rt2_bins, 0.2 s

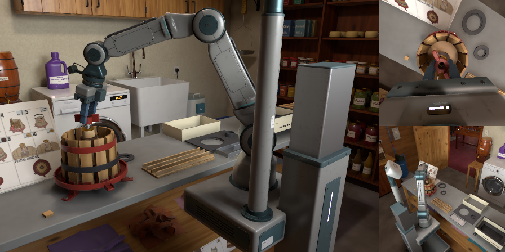R 448 413 997, 22 15 -97, 56 -83 0, 31. Base. Camera -539 772 1265, 74 -61 -28, -63 -78 1

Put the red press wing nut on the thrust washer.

0 128 129 128 128 128 71 207 128 128 128
